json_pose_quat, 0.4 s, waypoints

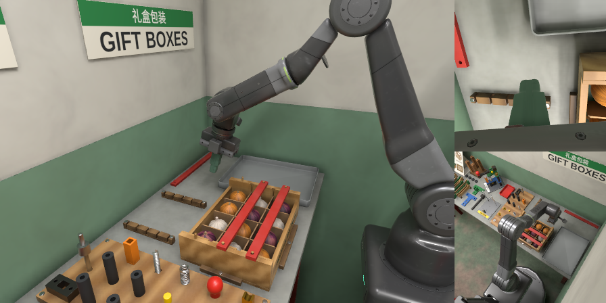R 629 -66 100, 24 -1 -97, -97 4 -24, 0. Base. Camera 291 637 499, 35 -85 -40, -92 -38 0
{"arm": {"position": [0.629, -0.066, 0.100], "rotation": [0.086, -0.688, 0.715, -0.087], "gripper": 0.000}, "base": [0.000, 0.000, 0.000]}

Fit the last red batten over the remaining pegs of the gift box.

{"arm": {"position": [0.751, -0.175, 0.067], "rotation": [0.151, -0.677, 0.702, -0.161]}}
